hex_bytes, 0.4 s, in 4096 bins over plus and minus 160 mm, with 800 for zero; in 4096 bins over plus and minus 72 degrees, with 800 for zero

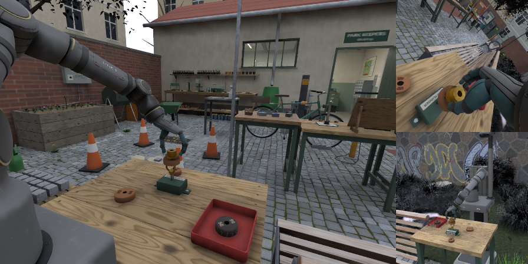R -80 220 601, -2 100 1, 99 2 -17, 47, tips 13 10 104, 18 70 105, 4 69 105. Base. Camera 361, 0 25 97, 100 -2 0

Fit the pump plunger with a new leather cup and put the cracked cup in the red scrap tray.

80A7F280A8098003936A9800800800800800800800800800800800800
